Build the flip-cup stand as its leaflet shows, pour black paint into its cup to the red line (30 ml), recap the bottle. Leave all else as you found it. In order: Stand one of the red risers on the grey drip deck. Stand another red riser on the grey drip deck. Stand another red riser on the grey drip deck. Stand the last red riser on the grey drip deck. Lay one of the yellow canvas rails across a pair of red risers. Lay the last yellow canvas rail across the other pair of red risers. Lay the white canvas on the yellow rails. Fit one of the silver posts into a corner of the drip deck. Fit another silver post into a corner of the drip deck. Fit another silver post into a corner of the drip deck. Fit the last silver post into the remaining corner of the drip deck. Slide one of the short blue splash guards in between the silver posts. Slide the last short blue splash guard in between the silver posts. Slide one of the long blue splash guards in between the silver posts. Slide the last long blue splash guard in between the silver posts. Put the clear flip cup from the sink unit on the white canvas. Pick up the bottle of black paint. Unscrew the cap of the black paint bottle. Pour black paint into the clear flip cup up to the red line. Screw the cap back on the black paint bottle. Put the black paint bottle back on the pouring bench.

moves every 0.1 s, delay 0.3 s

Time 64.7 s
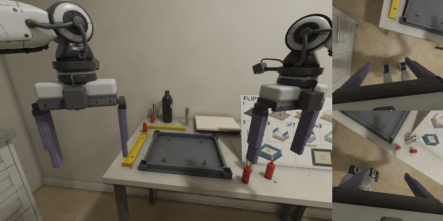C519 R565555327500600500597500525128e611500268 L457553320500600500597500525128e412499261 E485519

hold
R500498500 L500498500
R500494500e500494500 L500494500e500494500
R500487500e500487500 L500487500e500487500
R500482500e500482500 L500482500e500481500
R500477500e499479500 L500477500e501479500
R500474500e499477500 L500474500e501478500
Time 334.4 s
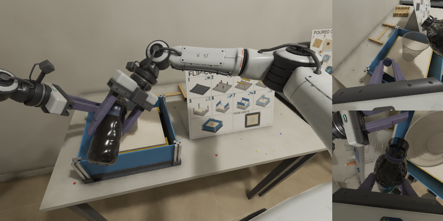C543 R454581312441563449563575521068e566538325 L434593356547572551573500432030e387521252 E477543

hold
hold
hold
hold
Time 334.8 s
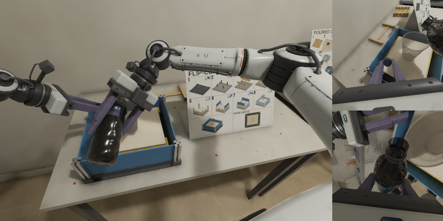C543 R454581312441563449563575521068e566538325 L434593356547572551573500432030e387521252 E477543

hold
hold
hold
hold
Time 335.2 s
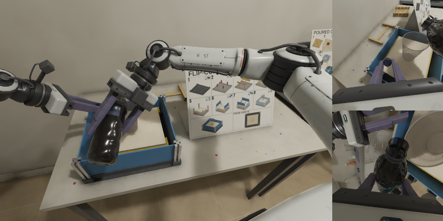C543 R454581312441563449563575521068e566538325 L434593356547572551573500432030e387521252 E477543

hold
hold
hold
hold
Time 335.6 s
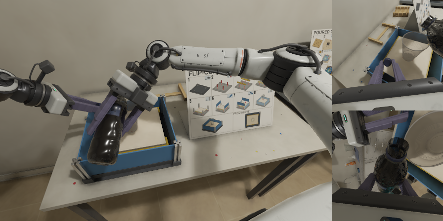C543 R454581312441563449563575521068e566538325 L434593356547572551573500432030e387521252 E477543

hold
hold
hold
hold
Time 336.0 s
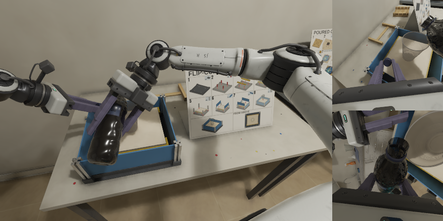C543 R454581312441563449563575521068e566538325 L434593356547572551573500432030e387521252 E477543

hold
hold
hold
hold
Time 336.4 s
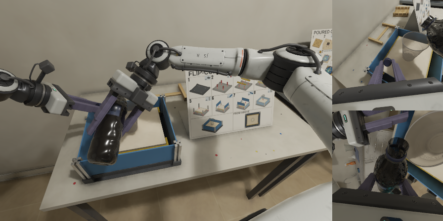C543 R454581312441563449563575521068e566538325 L434593356547572551573500432030e387521252 E477543

hold
hold
hold
hold
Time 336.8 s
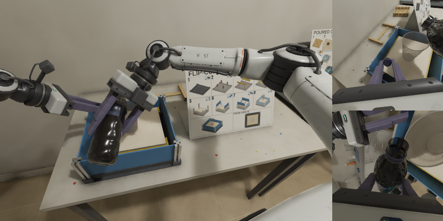C543 R454581312441563449563575521068e566538325 L434593356547572551573500432030e387521252 E477543

hold
hold
hold
hold
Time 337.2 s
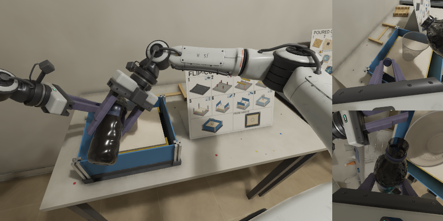C543 R454581312441563449563575521068e566538325 L434593356547572551573500432030e387521252 E477543

hold
hold
hold
hold
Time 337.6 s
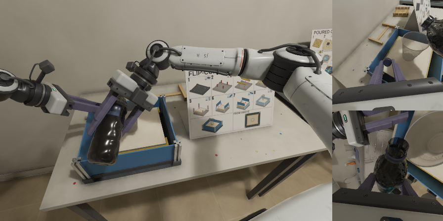C543 R454581312441563449563575521068e566538325 L434593356547572551573500432030e387521252 E477543

hold
hold
hold
hold
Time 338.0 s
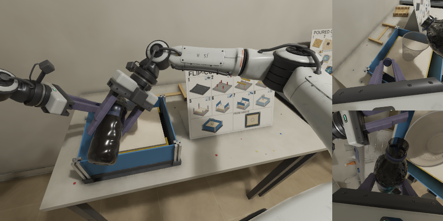C543 R454581312441563449563575521068e566538325 L434593356547572551573500432030e387521252 E477543

hold
R501498498498500499500
R502497497496500499500
R502497498
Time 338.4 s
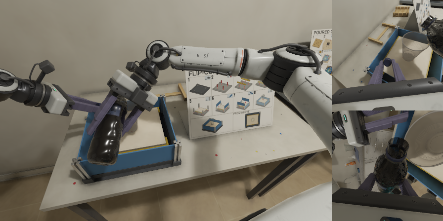C543 R454581312441563449563575521068e566538325 L434593356547572551573500432030e387521252 E477543

hold
hold
hold
R500498500498500500500
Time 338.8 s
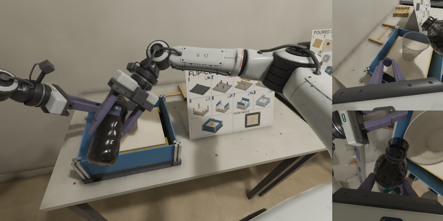C543 R455581311442562447563575519068e566538325 L434593356547572551573500432030e387521252 E477543

R500497499496500501500
R500497499
R500498500499500500500
hold
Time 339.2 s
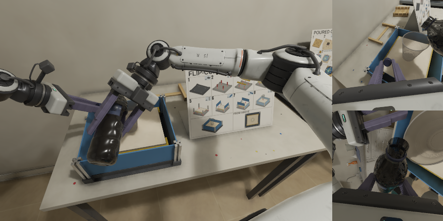C543 R455581311442561446563576517068e566539325 L434593356547572551573500432030e387521252 E477543

hold
R501498500497500500500
R501497500496500500500
R500497500497500500500
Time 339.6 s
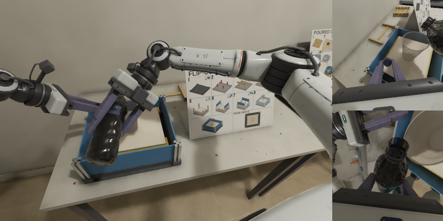C543 R454580311442560445563576516068e565539325 L434593356547572551573500432030e387521252 E477543

R500498500
hold
hold
hold
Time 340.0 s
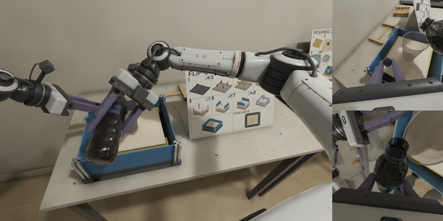C543 R455579311442558443563577513068e565540325 L434593356547572551573500432030e387521252 E477543

R500498500498500500500
R500496500496500500500
hold
hold
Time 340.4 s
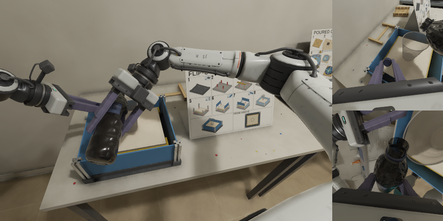C543 R455579311442557443563577513068e565540325 L434593356547572551573500432030e387521252 E477543

hold
hold
R500497500498500500500
R500496499496500500500
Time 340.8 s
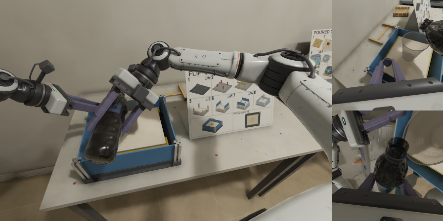C543 R455579311442556441563577510068e564541325 L434593356547572551573500432030e387521252 E477543

hold
hold
hold
R501499500
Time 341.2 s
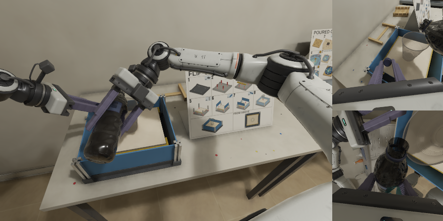C543 R454578311442554439563577508068e564541325 L434593356547572551573500432030e387521252 E477543

hold
R500497500498500501500
R500496499496500501500
hold
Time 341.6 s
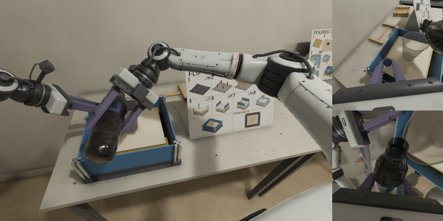C543 R455578311442554439563577508068e564541325 L434593356547572551573500432030e387521252 E477543

hold
hold
hold
R500497500498500500500
